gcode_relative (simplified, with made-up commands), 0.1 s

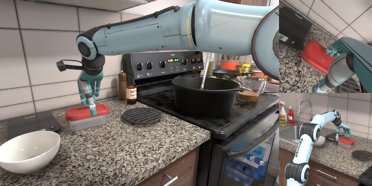R 676 707 1010, 4 -4 -100, 80 60 1, 108, tips 18 -7 148, 25 118 149, 5 119 149, -15 119 145, -33 119 124. Camera 100 440 1234, 95 12 -27, 12 -99 -1

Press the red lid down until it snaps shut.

G91 G1 X-0.1 Y0.0 Z-4.0
